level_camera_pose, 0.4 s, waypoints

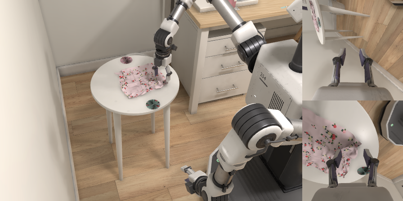R 54 989 1194, -1 100 -1, 81 0 -59, 62. L 138 1040 668, -30 62 72, 32 78 -54, 40. Camera 1662, 0 70 72, 100 0 0
R513747549499600499581500441062 L535760417470562572532578446040

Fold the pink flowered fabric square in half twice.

R520749550500600499546500411065
